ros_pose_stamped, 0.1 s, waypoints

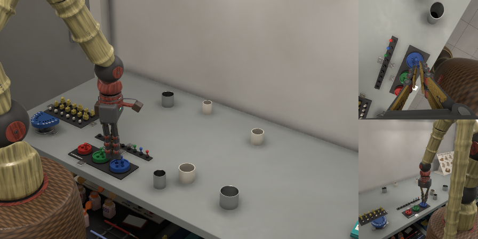R 360 -64 71, -1 0 -100, -90 -44 1, 8. Base. Camera -763 -1096 1063, 71 50 -50, 58 -82 0
pose: {position: {x: 0.3598, y: -0.0635, z: 0.0705}, orientation: {x: 0.849, y: -0.528, z: -0.003, w: 0.003}}
gripper: {position: 0.0082}
base: {forward: 0.0000, left: 0.0000, turn_left: 0.000}

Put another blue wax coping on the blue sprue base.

pose: {position: {x: 0.3608, y: -0.0645, z: 0.0613}, orientation: {x: 0.846, y: -0.533, z: -0.004, w: 0.003}}
gripper: {position: 0.0073}
base: {forward: 0.0006, left: -0.0001, turn_left: 0.000}
